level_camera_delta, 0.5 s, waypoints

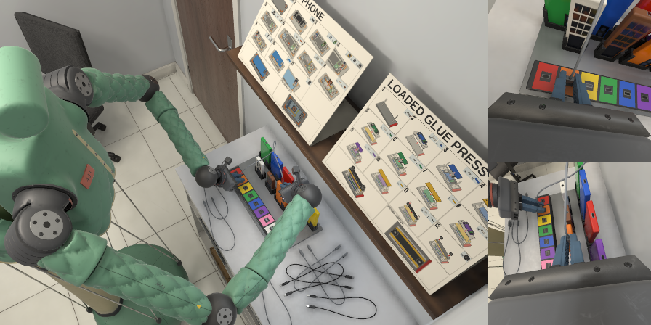R 120 1441 812, -34 72 61, 86 -1 50, 6. L -60 1563 922, 62 69 37, 51 0 -86, 15. Base. Camera 1625, -2 84 54, 100 3 0

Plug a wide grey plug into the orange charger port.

R500501500499500500517 L500501501499501501515 B500501500
